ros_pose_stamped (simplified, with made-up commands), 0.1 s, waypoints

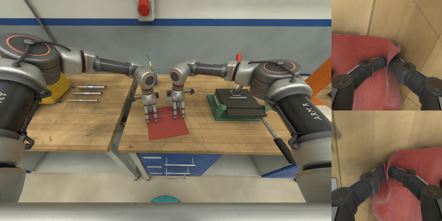R 609 -63 19, 1 0 -100, -98 -18 -1, 0, tips 0 -9 146, 23 81 144, 0 9 147, -23 78 145. L 580 92 18, 1 0 -100, 98 18 1, 0, tips 0 11 145, 23 -78 145, 0 -7 146, -23 -79 145. Base. Head 0 48. Camera 127 0 521, 67 0 -74, 0 -100 0
right_pose: {position: {x: 0.6091, y: -0.0634, z: 0.0186}, orientation: {x: -0.769, y: 0.639, z: -0.004, w: 0.004}}
right_gripper: {position: 0.0000}
right_thumb: {thumb_x: 0.0000, thumb_y: -0.0087, thumb_z: 0.1457}
right_index: {index_x: 0.0230, index_y: 0.0812, index_z: 0.1438}
right_middle: {middle_x: 0.0000, middle_y: 0.0086, middle_z: 0.1466}
right_ring: {ring_x: -0.0230, ring_y: 0.0776, ring_z: 0.1454}
left_pose: {position: {x: 0.5796, y: 0.0915, z: 0.0177}, orientation: {x: 0.640, y: 0.768, z: 0.004, w: 0.006}}
left_gripper: {position: 0.0000}
left_thumb: {thumb_x: 0.0000, thumb_y: 0.0111, thumb_z: 0.1449}
left_index: {index_x: 0.0230, index_y: -0.0784, index_z: 0.1453}
left_middle: {middle_x: 0.0000, middle_y: -0.0066, middle_z: 0.1458}
left_ring: {ring_x: -0.0230, ring_y: -0.0785, ring_z: 0.1451}
base: {forward: 0.0000, left: 0.0000, turn_left: 0.000}
head: {pan: 0.001, tilt: 0.839}

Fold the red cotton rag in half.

right_pose: {position: {x: 0.6089, y: -0.0640, z: 0.0151}, orientation: {x: -0.769, y: 0.639, z: -0.002, w: 0.001}}
right_thumb: {thumb_x: 0.0000, thumb_y: 0.0068, thumb_z: 0.1381}
right_index: {index_x: 0.0230, index_y: 0.0782, index_z: 0.1448}
right_middle: {middle_x: 0.0000, middle_y: -0.0128, middle_z: 0.1360}
right_ring: {ring_x: -0.0230, ring_y: 0.0782, ring_z: 0.1451}
left_pose: {position: {x: 0.5793, y: 0.0920, z: 0.0142}, orientation: {x: 0.641, y: 0.768, z: 0.002, w: 0.003}}
left_thumb: {thumb_x: 0.0000, thumb_y: -0.0025, thumb_z: 0.1384}
left_index: {index_x: 0.0230, index_y: -0.0779, index_z: 0.1455}
left_middle: {middle_x: 0.0000, middle_y: 0.0123, middle_z: 0.1364}
left_ring: {ring_x: -0.0230, ring_y: -0.0780, ring_z: 0.1453}
base: {forward: 0.0000, left: -0.0001, turn_left: -0.001}
head: {pan: -0.014, tilt: 0.838}
